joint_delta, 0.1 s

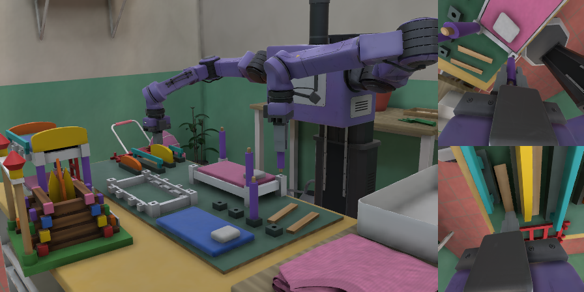R joints 136 91 31 109 -67 -93 -45, 416 -459 47, 0 0 -100, 100 3 0, 0. L joints 116 50 69 132 -49 -95 47, 357 134 154, 0 0 -100, -86 -51 0, 20. Torso joints 682. Base. Camera 1152 918 440, -58 -78 -25, -80 60 -3

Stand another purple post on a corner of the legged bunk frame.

R500501500501500499501500 L497497501509492510518481 B500500500
